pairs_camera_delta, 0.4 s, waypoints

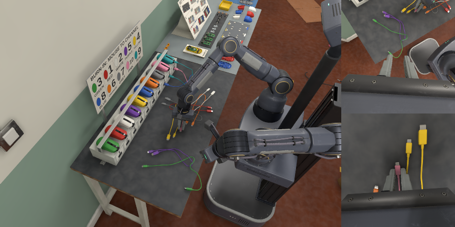R 59 77 1425, -7 77 64, -98 -18 12, 12. L 138 149 954, -23 28 93, 85 -40 33, 26. Base. Camera 1187, 2 -61 -79

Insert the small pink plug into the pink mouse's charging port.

R: position x=+0 y=-5 z=-4 grip=-12 | L: position x=+0 y=+0 z=+0 | base forward=+0 left=+0 turn_left=+0.0
